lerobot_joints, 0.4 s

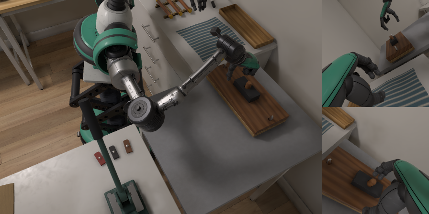R joints 109 80 -68 106 94 -79 9, 517 -339 1046, 0 3 -100, 95 32 1, 70, tips 15 4 124, 24 89 126, 6 89 125, -10 40 64, -21 39 58. L joints 109 81 -84 127 126 -36 -30, 462 116 1022, 22 -45 -87, -37 78 -50, 34, tips 15 -22 124, 23 -71 125, 6 -72 125, -10 -40 66, -22 -39 59. Torso joints 163. Base. Camera 138 -954 1784, 8 56 -82, 99 -13 0
{"right_j1.pos": 109.3, "right_j2.pos": 80.1, "right_j3.pos": -68.2, "right_j4.pos": 106.0, "right_j5.pos": 94.5, "right_j6.pos": -79.2, "right_j7.pos": 9.5, "right_grip.pos": 73, "right_thumb_x.pos": 14.5, "right_thumb_y.pos": 4.1, "right_thumb_z.pos": 124.0, "right_index_x.pos": 23.8, "right_index_y.pos": 89.3, "right_index_z.pos": 125.7, "right_middle_x.pos": 6.3, "right_middle_y.pos": 89.3, "right_middle_z.pos": 125.1, "right_ring_x.pos": -9.9, "right_ring_y.pos": 40.4, "right_ring_z.pos": 64.0, "right_little_x.pos": -21.5, "right_little_y.pos": 38.6, "right_little_z.pos": 57.8, "left_j1.pos": 109.0, "left_j2.pos": 81.1, "left_j3.pos": -83.5, "left_j4.pos": 127.0, "left_j5.pos": 125.9, "left_j6.pos": -36.5, "left_j7.pos": -30.4, "left_grip.pos": 36, "left_thumb_x.pos": 15.0, "left_thumb_y.pos": -22.0, "left_thumb_z.pos": 124.4, "left_index_x.pos": 23.4, "left_index_y.pos": -71.1, "left_index_z.pos": 125.2, "left_middle_x.pos": 6.3, "left_middle_y.pos": -71.5, "left_middle_z.pos": 125.3, "left_ring_x.pos": -9.9, "left_ring_y.pos": -40.0, "left_ring_z.pos": 65.8, "left_little_x.pos": -21.5, "left_little_y.pos": -39.4, "left_little_z.pos": 59.4, "t1.pos": 163.1, "forward.pos": 0.0, "left.pos": 0.0, "turn_left.pos": 0.0}

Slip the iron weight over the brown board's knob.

{"right_j1.pos": 111.3, "right_j2.pos": 90.8, "right_j3.pos": -62.9, "right_j4.pos": 117.4, "right_j5.pos": 101.3, "right_j6.pos": -84.2, "right_j7.pos": 11.9, "right_grip.pos": 74, "right_thumb_x.pos": 14.6, "right_thumb_y.pos": 3.4, "right_thumb_z.pos": 124.0, "right_index_x.pos": 23.7, "right_index_y.pos": 89.8, "right_index_z.pos": 125.4, "right_middle_x.pos": 6.3, "right_middle_y.pos": 89.1, "right_middle_z.pos": 125.0, "right_ring_x.pos": -9.9, "right_ring_y.pos": 40.2, "right_ring_z.pos": 65.3, "right_little_x.pos": -21.3, "right_little_y.pos": 38.8, "right_little_z.pos": 58.9, "left_j1.pos": 109.1, "left_j2.pos": 81.1, "left_j3.pos": -83.5, "left_j4.pos": 127.0, "left_j5.pos": 125.8, "left_j6.pos": -36.5, "left_j7.pos": -30.3, "left_grip.pos": 36, "left_thumb_x.pos": 15.0, "left_thumb_y.pos": -22.3, "left_thumb_z.pos": 124.2, "left_index_x.pos": 23.8, "left_index_y.pos": -71.6, "left_index_z.pos": 125.2, "left_middle_x.pos": 6.3, "left_middle_y.pos": -71.3, "left_middle_z.pos": 125.2, "left_ring_x.pos": -10.2, "left_ring_y.pos": -40.3, "left_ring_z.pos": 65.6, "left_little_x.pos": -20.9, "left_little_y.pos": -39.3, "left_little_z.pos": 58.8, "t1.pos": 163.1, "forward.pos": 0.0, "left.pos": 0.0, "turn_left.pos": 0.0}
